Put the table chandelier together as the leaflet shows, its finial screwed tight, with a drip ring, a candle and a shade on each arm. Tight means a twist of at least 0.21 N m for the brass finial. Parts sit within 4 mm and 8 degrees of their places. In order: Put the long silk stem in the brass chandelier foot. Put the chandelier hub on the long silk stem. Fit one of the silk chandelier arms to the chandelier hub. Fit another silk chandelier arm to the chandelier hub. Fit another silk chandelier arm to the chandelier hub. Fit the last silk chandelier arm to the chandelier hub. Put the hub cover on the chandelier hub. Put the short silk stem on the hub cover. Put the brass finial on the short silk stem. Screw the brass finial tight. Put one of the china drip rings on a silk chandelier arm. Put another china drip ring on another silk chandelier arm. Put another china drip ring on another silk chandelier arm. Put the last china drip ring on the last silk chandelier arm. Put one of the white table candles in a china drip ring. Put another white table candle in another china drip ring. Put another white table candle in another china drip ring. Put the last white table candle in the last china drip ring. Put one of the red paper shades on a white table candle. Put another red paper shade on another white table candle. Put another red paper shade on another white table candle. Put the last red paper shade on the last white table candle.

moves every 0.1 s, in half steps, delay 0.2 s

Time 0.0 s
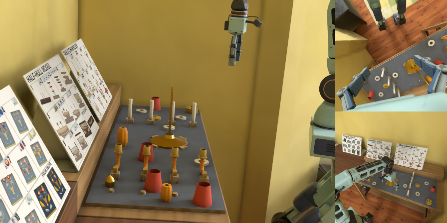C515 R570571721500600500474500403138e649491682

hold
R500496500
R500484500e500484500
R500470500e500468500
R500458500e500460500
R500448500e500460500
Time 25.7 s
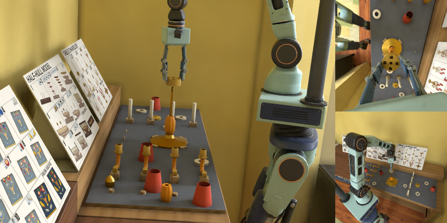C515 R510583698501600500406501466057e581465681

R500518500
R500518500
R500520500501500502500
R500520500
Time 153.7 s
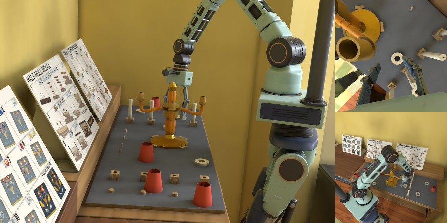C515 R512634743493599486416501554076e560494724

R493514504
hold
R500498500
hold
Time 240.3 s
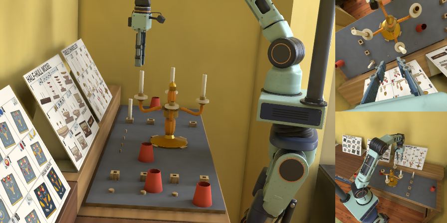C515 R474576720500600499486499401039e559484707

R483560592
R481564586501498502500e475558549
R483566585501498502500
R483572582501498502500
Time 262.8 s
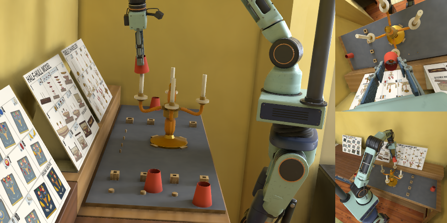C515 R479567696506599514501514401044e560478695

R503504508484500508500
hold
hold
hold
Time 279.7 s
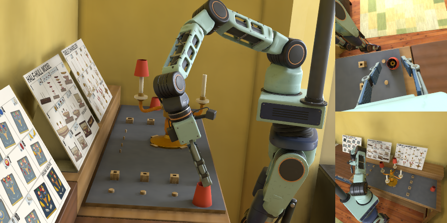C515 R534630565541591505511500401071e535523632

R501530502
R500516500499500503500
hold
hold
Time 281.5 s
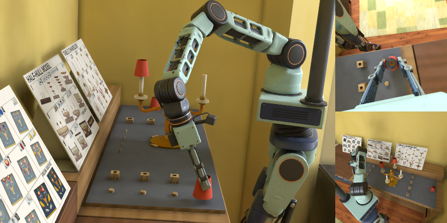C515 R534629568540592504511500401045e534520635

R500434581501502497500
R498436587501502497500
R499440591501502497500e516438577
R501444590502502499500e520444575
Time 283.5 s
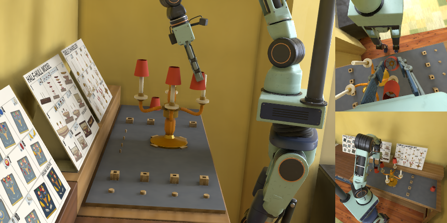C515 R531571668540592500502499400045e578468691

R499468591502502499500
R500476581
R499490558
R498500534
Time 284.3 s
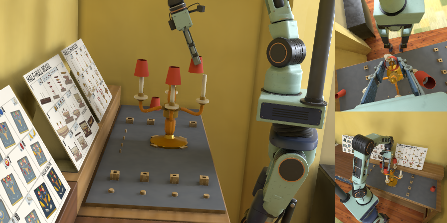C515 R530564693541591500501499400045e583467694

hold
hold
R507502503504500495500e493506512
R512504507507500488500e482510516
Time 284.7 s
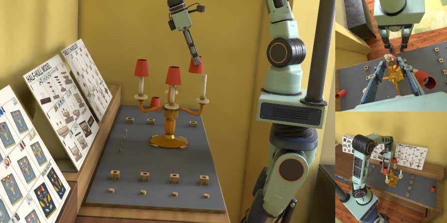C515 R530564693541591500501500400045e582467694

R518508513511500481500
R522508512514500477500
R521508510512500478500
R515506509509498485500
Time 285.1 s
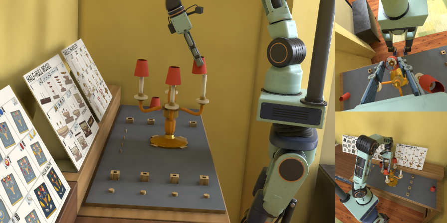C515 R533565695552585507501508400045e577470697

R509506506505498492500
R504506500501500497500
R502508499
R500508500
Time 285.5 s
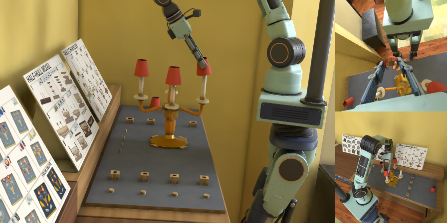C515 R536567696558581511503512401045e573472698

R504506502
R508502505499500503500
R512502507494500513500
R512502507488500522500
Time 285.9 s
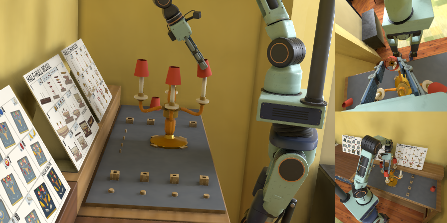C515 R536568696558581511503511401045e574471698

R513504506484500527500
R510506505484500527500
R507506503492500517500
hold
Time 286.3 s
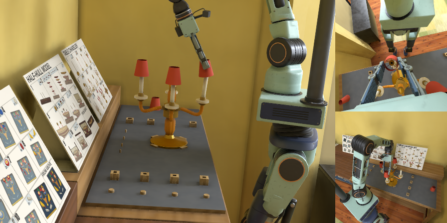C515 R539568698542591501501501400045e588465693

hold
R500500500499500498500
hold
hold
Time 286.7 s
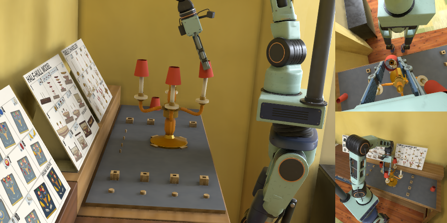C515 R539569698540592501501500400045e589464691

R500506500
R499514498
R497516499
R497518499
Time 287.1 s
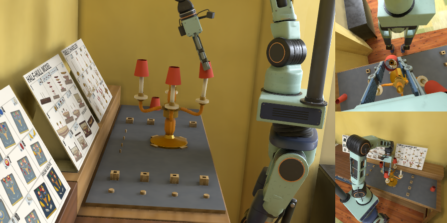C515 R539570698540592501501500400045e588465692

R500512500
hold
hold
R500504500501500502517
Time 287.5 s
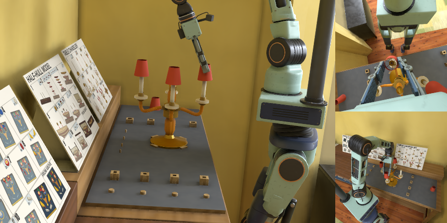C515 R539572698540591500501500400045e587465693

hold
R500502500500500500500
hold
hold
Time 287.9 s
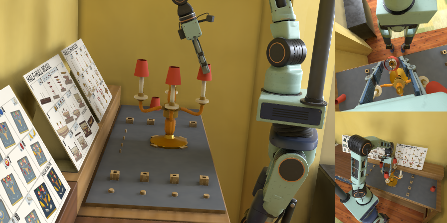C515 R539572698540592501501500400062e587465693

hold
R501486502
R501470502
R498454501
R497446507500500500508
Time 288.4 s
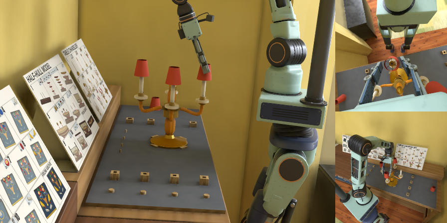C515 R539570698540592501501500400062e589464691

R488456534500502500500
R481476562499506503500
R471496588500512507500
R467512597500518512500
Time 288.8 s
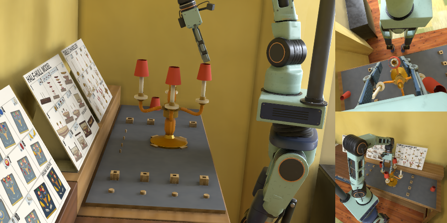C515 R537560703539592500500500400070e590464691

R466522603504524517500e491518553
R466526603505528518500
R465530601506530520500
R464534599507530522500
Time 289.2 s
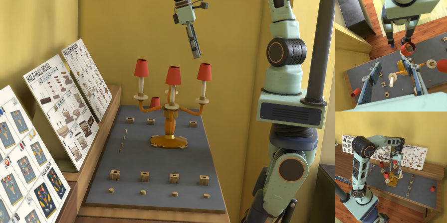C515 R529563724530595495485500401070e587468703

R465536601508530521500
R467536600510530520500
R464538599510530520500
R465540598512528519500
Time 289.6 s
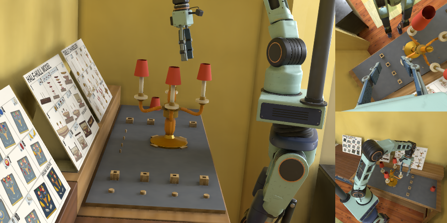C515 R521570746514599494463500407070e585473713

R465542598513528520500
R466544595515530519500
R466546595515530516500e488532541
R465548594515530516500
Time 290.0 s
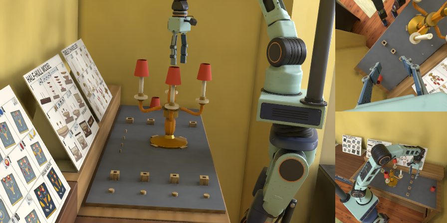C515 R513580770498600501440500420070e581480722

R466550595515530516500
R467550593517530515500
R466552591519530514500
R467554590520528513500
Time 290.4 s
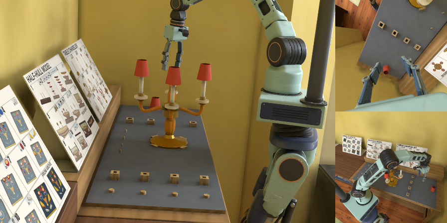C515 R506590788490599511426500433070e576489731

R469560589522528512500
R468564587521530510500
R467568583518528510500
R470572576518524510500
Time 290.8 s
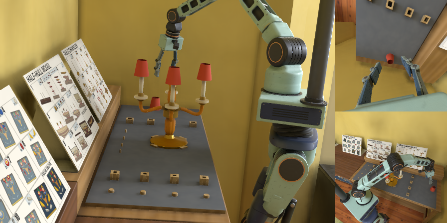C515 R498604810486595528411501454070e567501736

R477576564516518506500
R481572548510512505500
R487556527507506503500
R493538512
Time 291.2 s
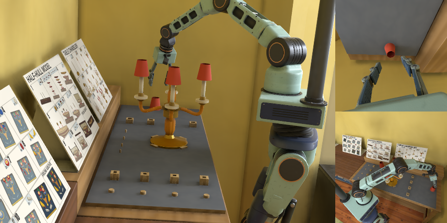C515 R494618823487592538406500466070e558518741

R497518502
R499506498
hold
hold
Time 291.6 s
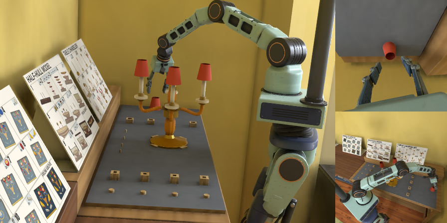C515 R492625826487591540405500468070e556522741

hold
R500512500
R498528501
R498544501
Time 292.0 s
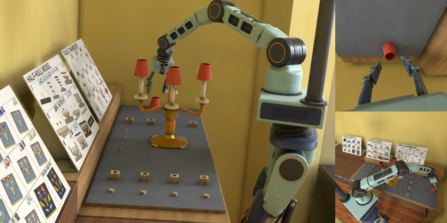C515 R492625826486591540405500468070e556522741

R498550501
R498544501
R498532501
R500516500
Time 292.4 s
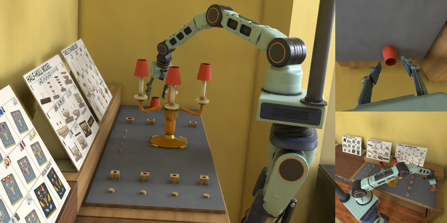C515 R492635826486591540405500468070e554529742

hold
hold
R500500500500500500473
R500500500
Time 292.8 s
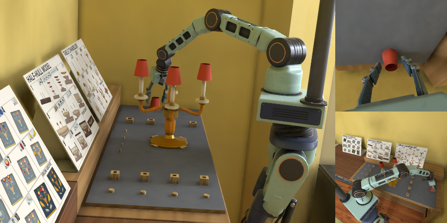C515 R492638826486591540405500468070e554531743

hold
hold
hold
hold
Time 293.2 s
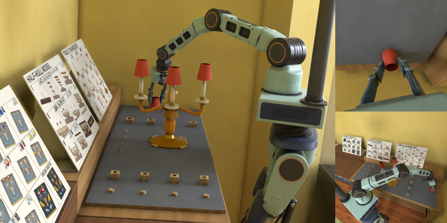C515 R492638826486591540405500468045e554531743

R500500500500500500497
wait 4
R500488500
R499476498
R501464490e511466495
R504458476
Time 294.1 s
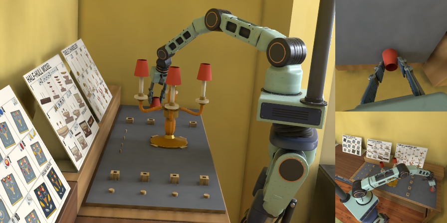C515 R492636826486591540405500468045e554529742

R508444457
R509436437500502500500
R510432427500504500500
R511434424497504499500
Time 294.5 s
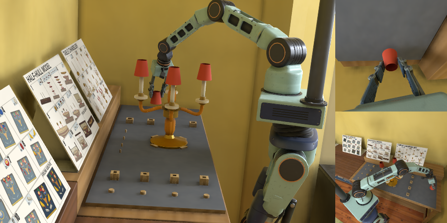C515 R493626819486590540405500468045e556513736

R513434420497504499500
R513434420499506498500
R513436420
R511438421498504497500
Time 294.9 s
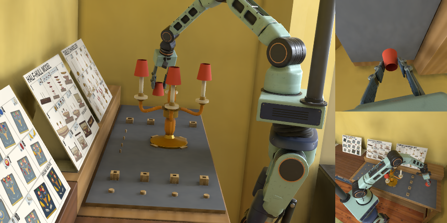C515 R496611802486590541404499470045e558495723

R513438420497506499500
R512438419497506499500
R514438418499504498500
R514438418499504498500e538454445
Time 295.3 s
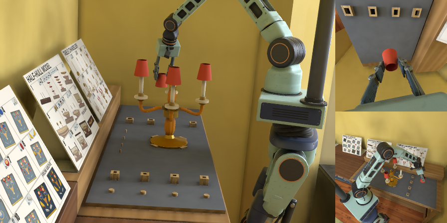C515 R499597785488590541403499474045e564481709

R513440416499506498500
R512440419499506498500
R511442417
R513442416497504499500
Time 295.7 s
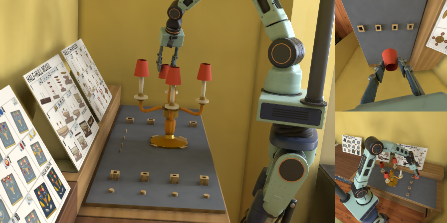C515 R503583766489590541403499477045e573471696

R513442416497506499500
R513446416498506497500
R510452420
R510462430499502498500
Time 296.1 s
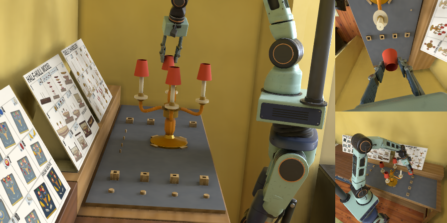C515 R506571748490591541402499480045e584465686

R506478451
R504494469
hold
hold
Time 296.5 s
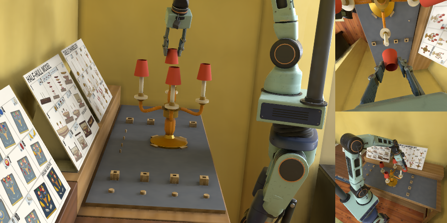C515 R508564735492591541402499481045e590463681

R500500500
hold
hold
R501502497492500498500
